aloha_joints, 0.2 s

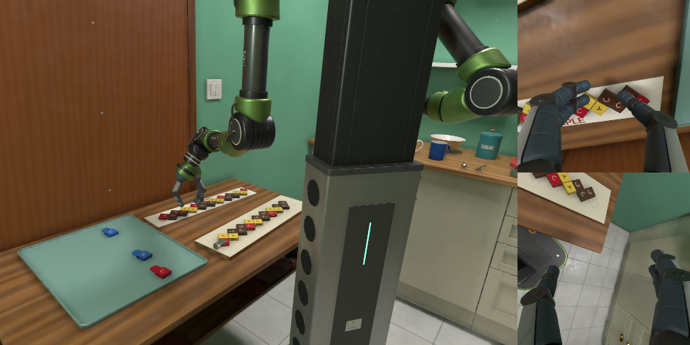R joints -8 -56 141 19 -85 30, 202 -178 244, 56 0 -83, 72 -49 48, 126, tips 0 -75 146, 12 74 147, -12 74 147. L joints 12 -6 86 -40 -83 -82, 384 356 71, 0 -1 -100, -23 97 -1, 39, tips 0 29 146, 12 -27 146, -12 -27 146. Torso joints 828. Base. Camera -775 474 570, 90 -30 -31, -30 -95 5
[0.211, -0.108, 1.501, -0.695, -1.446, -1.440, 0.31, 0.000, 0.029, 0.146, 0.012, -0.027, 0.146, -0.012, -0.027, 0.146, -0.137, -0.976, 2.468, 0.329, -1.488, 0.525, 1.00, 0.000, -0.075, 0.146, 0.012, 0.074, 0.147, -0.012, 0.074, 0.147, 0.828, 0.000, 0.000, 0.000]

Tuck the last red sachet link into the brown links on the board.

[0.459, -0.188, 1.573, -0.710, -1.341, -1.547, 0.31, 0.000, 0.029, 0.146, 0.012, -0.027, 0.146, -0.012, -0.028, 0.146, -0.137, -0.976, 2.468, 0.329, -1.488, 0.525, 1.00, 0.000, -0.075, 0.146, 0.012, 0.074, 0.147, -0.012, 0.074, 0.147, 0.828, 0.000, 0.000, 0.000]
